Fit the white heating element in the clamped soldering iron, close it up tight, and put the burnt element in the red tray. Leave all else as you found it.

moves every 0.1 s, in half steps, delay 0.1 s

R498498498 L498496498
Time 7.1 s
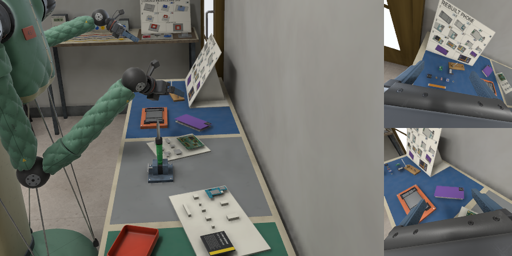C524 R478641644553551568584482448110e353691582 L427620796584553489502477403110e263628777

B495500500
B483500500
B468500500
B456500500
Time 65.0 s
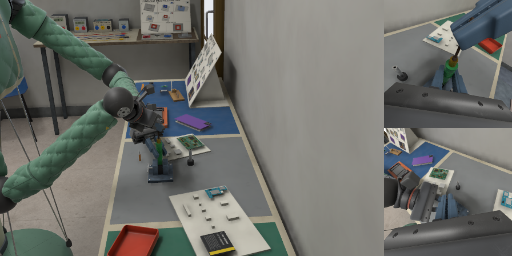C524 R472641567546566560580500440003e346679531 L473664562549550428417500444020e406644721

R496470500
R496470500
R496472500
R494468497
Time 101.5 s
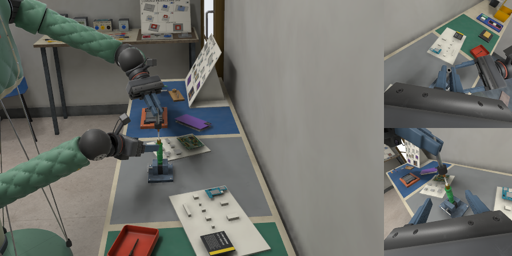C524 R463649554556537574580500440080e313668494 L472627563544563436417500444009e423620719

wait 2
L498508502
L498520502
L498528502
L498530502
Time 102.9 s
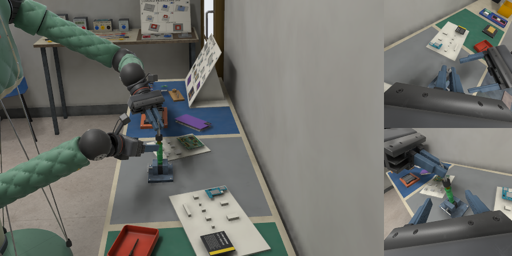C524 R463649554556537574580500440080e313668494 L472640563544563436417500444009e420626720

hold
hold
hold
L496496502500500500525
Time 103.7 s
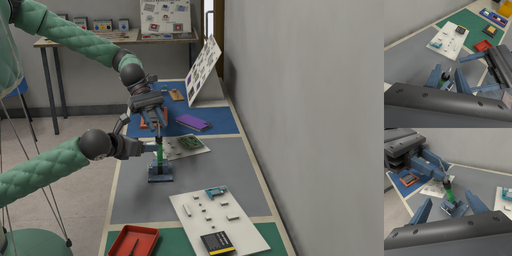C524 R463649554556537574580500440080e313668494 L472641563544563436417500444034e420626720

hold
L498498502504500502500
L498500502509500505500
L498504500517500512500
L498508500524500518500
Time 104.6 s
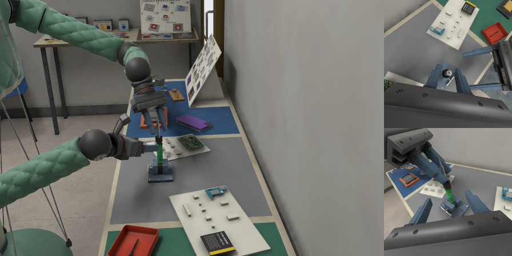C524 R463649554556537574580500440080e313668494 L472644563531584455417500444034e427616711

L496504504530500521500
L496502504530500521500
L494506505530500521500
L496508504528500519500
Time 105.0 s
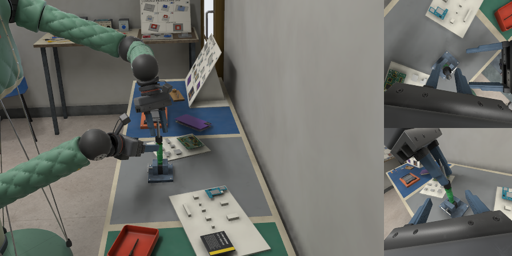C524 R463649554556537574580500440080e313668494 L472646564516596476417500444034e432607701

L496512504528500519500
L495518507528500517500
L495516507519500512500
L495510507513500509500
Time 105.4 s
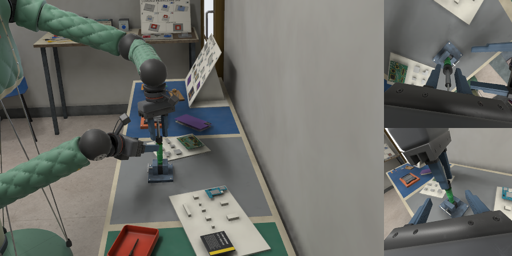C524 R463649554556537574580500440080e313668494 L472649564504600494417500444034e434602689

hold
L496498502
L498498502500500500500
hold
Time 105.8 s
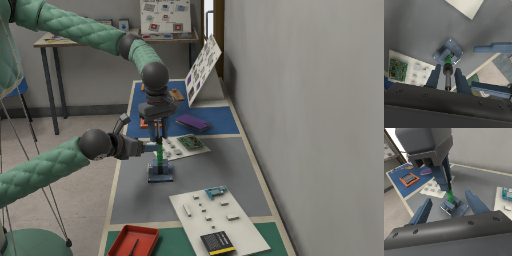C524 R463649554556537574580500440080e313668494 L471651565500600500417500444034e435601687

L498498500500500500466
L496496502
L496496504500508500500
L496496504500546500500
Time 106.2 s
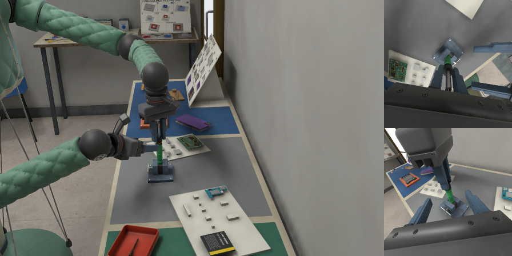C524 R463649554556537574580500440080e313668494 L471651565500600500417500444022e435602686

L496496504500586500500
L498498504500604500500
L498498502500606500500
L498496502500606500500
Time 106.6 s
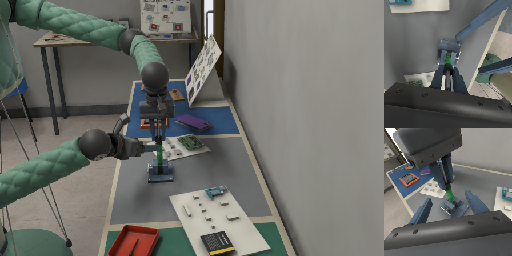C524 R463649554556537574580500440080e313668494 L471651565500600500400500496022e436597687

L498496502500610500500
L498498502500610500500
L496498502500606500500e503486490
L498496502500608500500
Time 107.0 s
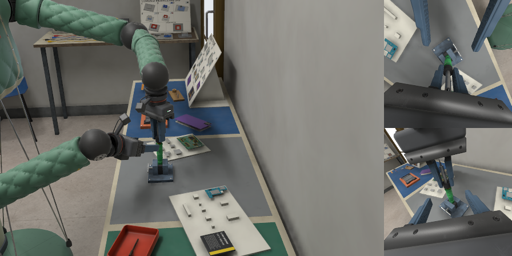C524 R463649554556537574580500440080e313668494 L471651565500600500435500576022e438590688

L498498502500608500500
L498498502500606500500
L498496502500608500500
L498496502500608500500
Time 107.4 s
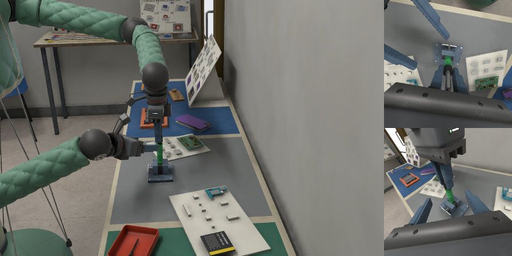C524 R463649554556537574580500440080e313668494 L471651565500600500502500600022e439585688

L498496502500606500500e501494488
L496496502500608500500
L496496502500600500500
L496496502500564500500
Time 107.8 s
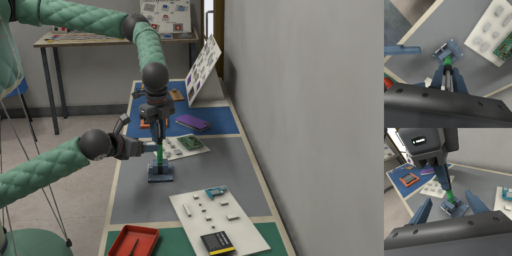C524 R463649554556537574580500440080e313668494 L471651565500600500580500560022e440582688

L496496502500522500500
hold
L498496502
L498496502500500500511
hold
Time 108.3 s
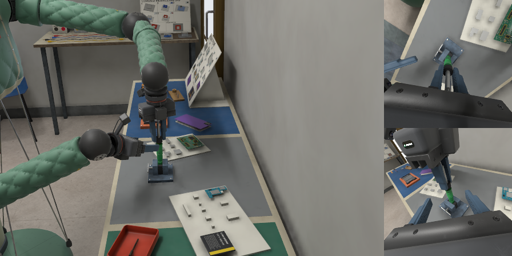C524 R463649554556537574580500440080e313668494 L471651565500600500590500544022e440580688

hold
hold
L498498502500492500500
L498498502500456500500
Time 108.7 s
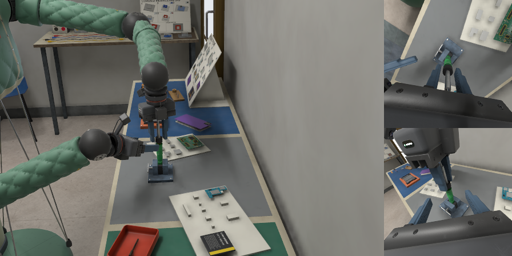C524 R463649554556537574580500440080e313668494 L471651565500600500590500544033e440580688

L498496502500418500500
L496496502500402500500
L496498502500396500500
L498498502500396500500e493530489
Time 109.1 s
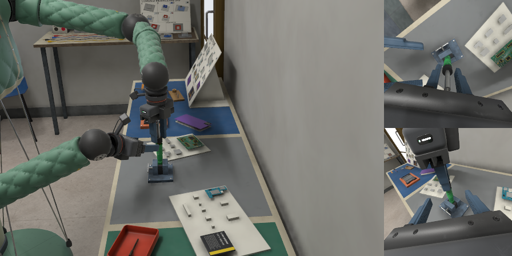C524 R463649554556537574580500440080e313668494 L471651565500600500564500577033e440582688

L498496502498398500500
L498496502498398500500
L498496502500396500500
L498496500500398500500
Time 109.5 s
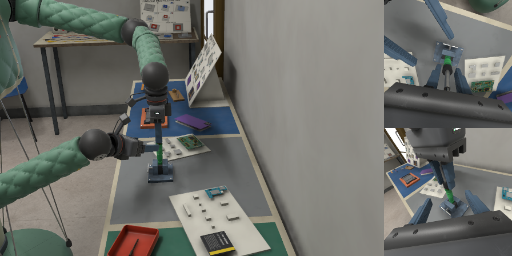C524 R463649554556537574580500440080e313668494 L471651565500600500491500600033e439587688

L496496500500396500500
L496498502500396500500e492532485
L498498502500396500500
L498498502500398500500
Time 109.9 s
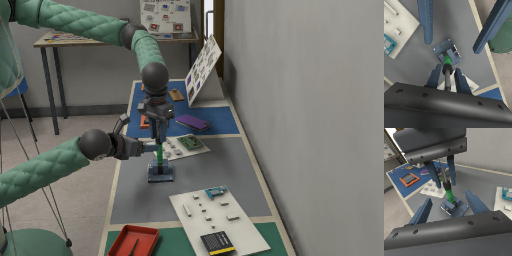C524 R463649554556537574580500440080e313668494 L471651565500600500423500564033e438592688

L498496502500398500500
L498496502500396498500
L496496502500396498500e488534485
L496498502500398500500
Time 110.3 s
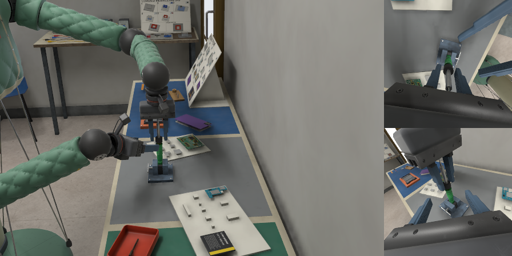C524 R463649554556537574580500440080e313668494 L471651565500600500402500481033e436597687

L498498502500396500500
L498498502500394500500
L498496502500396500500
L498498502500398500500e486536479
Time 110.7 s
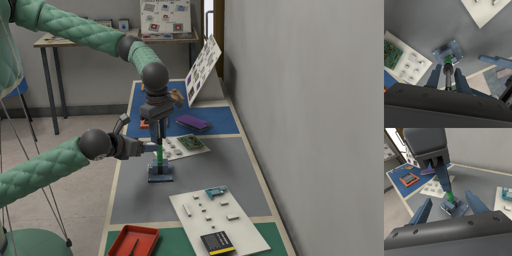C524 R463649554556537574580500440080e313668494 L471651565500600500445500417033e434604686

L498496502500396500500
L496498502500396500500
L498496502500398498500
L498498502500396500500e479540474
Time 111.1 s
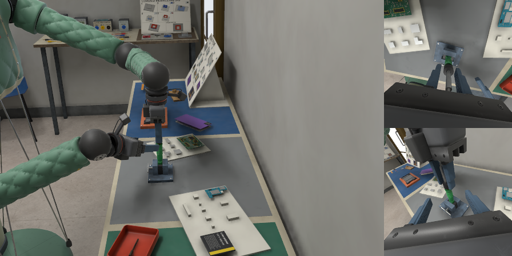C524 R463649554556537574580500440080e313668494 L471651565500600500519500402033e431611685

L498496500500398500500
L496498500500398500500
L496498502500404500500
L498498502500440500500
